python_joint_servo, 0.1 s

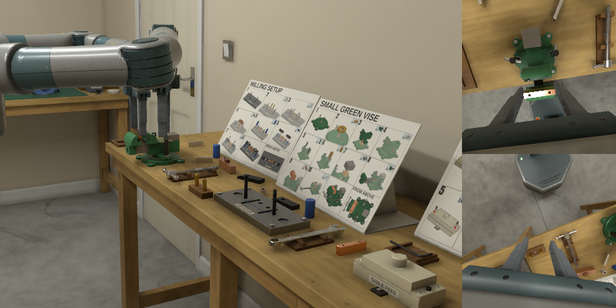R joints 97 51 -87 118 -82 95 -83, 525 -258 187, 0 0 -100, 50 87 0, 52. L joints 91 26 -91 106 -89 90 78, 570 76 120, 0 0 -100, -1 -100 0, 75. Torso joints 709. Base. Camera -78 -1696 535, 48 84 -26, 87 -49 2
right.servo_j([1.696, 0.896, -1.520, 2.062, -1.433, 1.663, -1.442])
right.gripper.move(0.052)
left.servo_j([1.591, 0.462, -1.581, 1.843, -1.562, 1.564, 1.367])
left.gripper.move(0.075)
torso.move(0.709)
base.move(0.000, 0.000, 0.000)

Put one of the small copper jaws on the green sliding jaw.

left.servo_j([1.581, 0.461, -1.586, 1.844, -1.572, 1.557, 1.369])
left.gripper.move(0.065)
